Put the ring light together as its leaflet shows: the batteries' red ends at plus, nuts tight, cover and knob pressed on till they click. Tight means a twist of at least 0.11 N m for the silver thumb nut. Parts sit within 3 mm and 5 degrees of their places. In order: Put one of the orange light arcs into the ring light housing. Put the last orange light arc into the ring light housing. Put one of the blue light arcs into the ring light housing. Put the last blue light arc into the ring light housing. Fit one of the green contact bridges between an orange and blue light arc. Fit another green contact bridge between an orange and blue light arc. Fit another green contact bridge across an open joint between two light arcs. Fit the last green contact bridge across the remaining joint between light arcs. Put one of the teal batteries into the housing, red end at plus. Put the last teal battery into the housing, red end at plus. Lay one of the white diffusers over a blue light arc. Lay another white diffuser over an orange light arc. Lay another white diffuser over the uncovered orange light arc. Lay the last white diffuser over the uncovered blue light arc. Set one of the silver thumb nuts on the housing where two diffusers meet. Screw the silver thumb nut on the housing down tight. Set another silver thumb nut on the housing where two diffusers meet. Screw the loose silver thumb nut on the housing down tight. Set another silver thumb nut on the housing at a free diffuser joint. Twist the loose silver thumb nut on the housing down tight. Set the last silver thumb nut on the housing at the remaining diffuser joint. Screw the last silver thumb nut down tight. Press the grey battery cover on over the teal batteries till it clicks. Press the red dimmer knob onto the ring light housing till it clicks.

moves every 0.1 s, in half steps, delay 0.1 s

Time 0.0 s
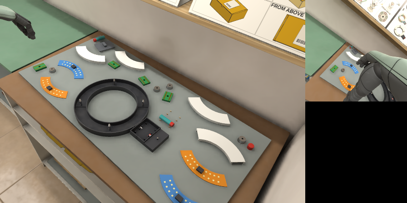C546 R376626447500600500569500572115t519487648i527625649m505626650r484626645e348637371

hold
Rm500498500
Ri497500500m500477498r500488501
Ri495500500m501448482r500451492
Ri493500499m502437455r502431465
Rm502456451r503443438
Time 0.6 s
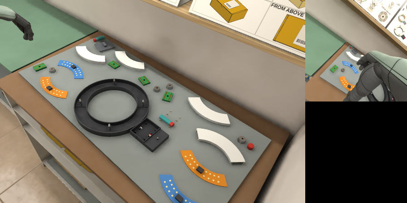C546 R376626447500600500569500572097t519487648i523624649m506583638r483589642e348637371

Rm502482466r504475447
Rm501496487
Rm500498492r500500492
Ri500501500m500500495
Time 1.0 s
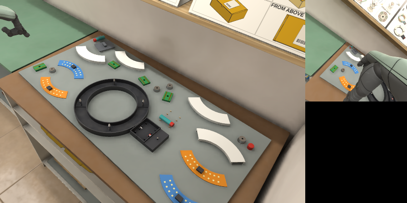C546 R376626447500600500569500572080t520487647i520621650m508553595r487549581e348637371

R502506499500498500500t500503501i500497500m500500496
R502514499500494500500t500507501i500493500
R506534500499486498500t500510501i500491500
R515562499497474499500t500510500i500491500
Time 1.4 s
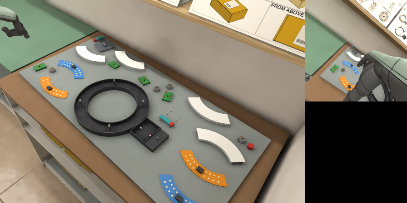C546 R376628447501600500567499575072t520492649i520615650m508553590r487548580e349639368

R520582497497464497500t500510500i500491500
R523586498499456496500t500510500i500490498
R525588497499452496500t500510500i500489492
R524590495499450496500t500510495i501490486
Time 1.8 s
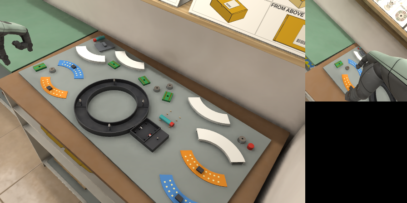C546 R381646447504600498542500591052t520506649i520601649m508552589r487548580e353649358

R524586495500450496500t500511488i502491484
R524574495500452496500t501510484i502492489
R525550497500452496500t501507486i501491495
R526524496502450495500t501507491i500497499
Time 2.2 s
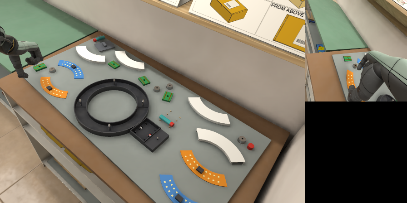C546 R386663446508600499505501600031t521520635i522588631m508552589r487548580e358653350

R526508495502452495500t501508496i500497500
R526502495503452497500t501503499i501497500
R525500497503452497500
R525500497500452496500t500501500i500498500
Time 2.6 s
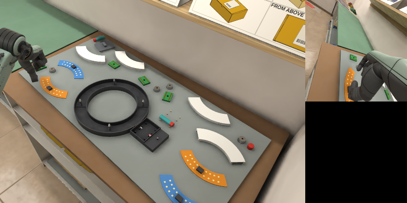C546 R392665445511599504468500595021t522527629i523583631m508552589r487548580e365650351

R524502495500452496500t500502500
R524506495503454497500t500503499i500497499m500500499r500500499
R522518496504460499500t500501500i500501500m500500501r499500500
R518534495502470499500t500502500i500501500m500500501r499500500
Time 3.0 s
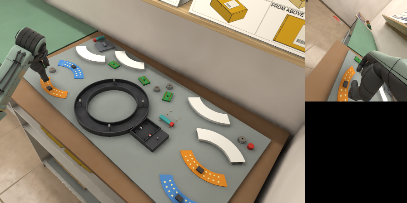C546 R397666445512599510439500579019t522529629i523581630m508552589r487548580e371646353

R510544498501480497500r500500501
R506540500501490497500r501500500
R502530499
R500516500500500500500
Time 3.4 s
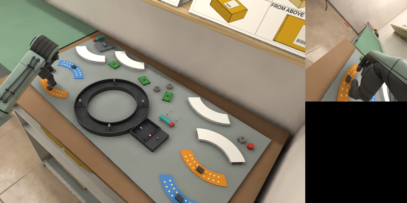C546 R399675444512598513426500568017t522531629i523582630m508552590r487548580e373645352

R500506500
hold
hold
R499502498
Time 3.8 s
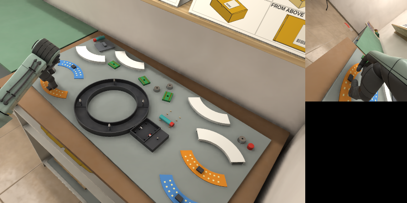C546 R399676444512598513426500568017t522531629i523582630m508552590r487548580e373645352

R500510500
R502518499
R502526499
R500530500
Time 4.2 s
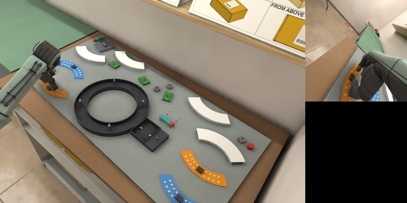C546 R400680444512598513426500568017t522531629i523582630m508552590r487548580e372646352

R500522500
R500512500
hold
hold
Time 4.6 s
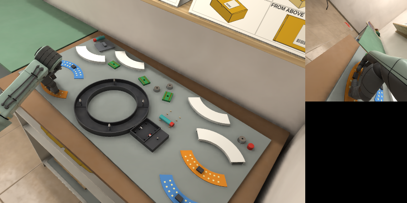C546 R400683444512598513426500568017t522531629i523582630m508552590r487548580e372646351

hold
Rt500503500i500497501
Rt500505500i500496501
Ri501495500
Ri501495500
Rt500497500i501495500
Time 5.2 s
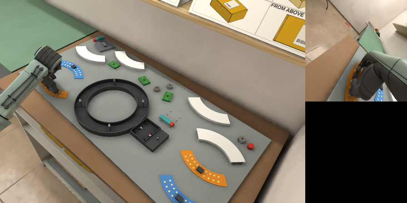C546 R400683444512598513426500568011t522535629i524578630m508552590r487548580e372646351

Ri500495500
Ri500495500
Ri500496501
Ri500496501
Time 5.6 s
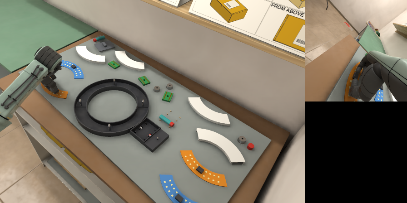C546 R400683444512598513426500568011t522532629i524571630m508552590r487548580e372646351

Rt500503499i500499499m500500499
Rt501507498i501497498m500500496r500500497
Rt501510496i501494496r500500496
R500496500i501492496m500500496
